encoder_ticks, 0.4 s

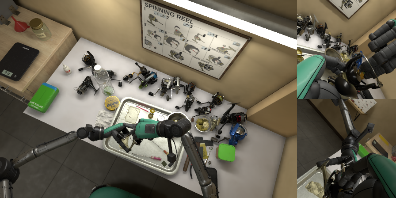R joints 90 29 -68 77 119 -78 -60, 526 2 224, -4 20 -98, -26 94 21, 8, tips 15 35 124, 24 58 125, 7 59 126, -10 40 66, -22 39 59. L joints 59 57 -65 105 142 -24 12, 506 29 178, -27 -95 -14, -96 25 12, 80, tips 15 3 125, 24 -91 126, 4 -94 126, -10 -43 56, -22 -42 51. Torso joints 200. Base. Camera 399 -78 1039, 34 12 -93, 35 -94 0
3073,2373,1279,2922,3396,1156,1369,8,15,35,124,24,58,125,7,59,126,-10,40,66,-22,39,59,2718,2700,1306,3248,3662,1772,2189,80,15,3,125,24,-91,126,4,-94,126,-10,-43,56,-22,-42,51,200,0,0,2048

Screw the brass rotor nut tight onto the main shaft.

3069,2388,1280,2941,3387,1184,1410,8,14,35,124,24,58,125,7,59,126,-10,40,65,-21,39,59,2718,2700,1307,3249,3662,1772,2188,66,18,-28,126,24,-73,126,3,-83,125,-11,-42,56,-22,-42,51,200,0,0,2048
